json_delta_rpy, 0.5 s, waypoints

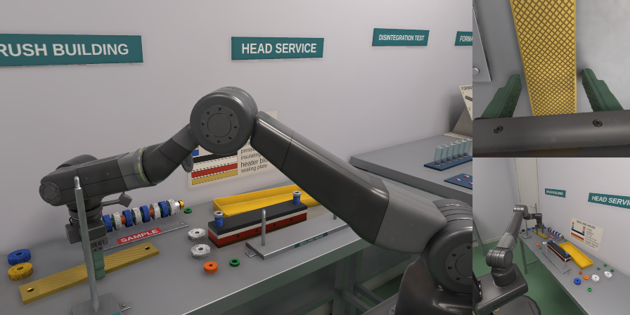R 600 482 797, 0 0 -100, -100 -9 0, 72. Base. Camera -174 582 1283, 80 -51 -30, -54 -84 0

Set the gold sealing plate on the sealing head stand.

{"arm": {"position": {"x": 0.1, "y": -0.7, "z": -3.2}, "rotation": {"roll": 0.1, "pitch": 0.0, "yaw": 0.0}, "grip": 0.29}, "base": {"forward": -0.1, "left": 0.0, "turn_left": 0.0}}
